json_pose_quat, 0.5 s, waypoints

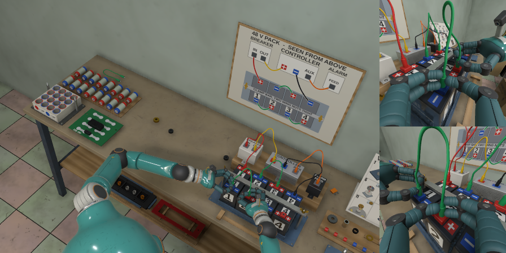R 619 -78 155, 52 81 -29, 85 -51 9, 4, tips 0 -12 128, 12 8 130, -12 9 130. L 598 -8 154, 69 -69 -23, -71 -71 -1, 4, tips 0 12 131, 12 -8 131, -12 -11 132. Base. Camera -288 -599 1603, 49 48 -73, 74 -67 5
{"right": {"position": [0.619, -0.078, 0.155], "rotation": [0.261, -0.685, -0.418, -0.536], "gripper": 0.004, "thumb": [0.000, -0.012, 0.128], "index": [0.012, 0.008, 0.130], "middle": [-0.012, 0.009, 0.130]}, "left": {"position": [0.598, -0.008, 0.154], "rotation": [0.236, 0.723, -0.301, 0.576], "gripper": 0.004, "thumb": [0.000, 0.012, 0.131], "index": [0.012, -0.008, 0.131], "middle": [-0.012, -0.011, 0.132]}, "base": [0.000, 0.000, 0.000]}

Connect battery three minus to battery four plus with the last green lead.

{"right": {"position": [0.620, -0.078, 0.155], "gripper": 0.024, "thumb": [0.000, -0.021, 0.130], "index": [0.012, 0.020, 0.130], "middle": [-0.012, 0.020, 0.131]}, "left": {"rotation": [0.237, 0.722, -0.301, 0.576], "gripper": 0.024, "thumb": [0.000, 0.021, 0.130], "index": [0.012, -0.020, 0.131], "middle": [-0.012, -0.021, 0.131]}}
